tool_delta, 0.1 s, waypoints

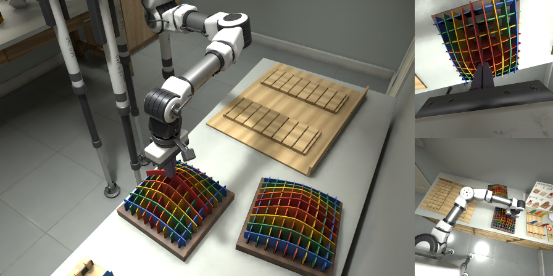R -94 659 555, 0 100 0, -58 0 -81, 1. Base. Camera 1631, 0 69 72, 100 -1 0

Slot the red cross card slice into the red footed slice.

R500500513500500499499 B500500500
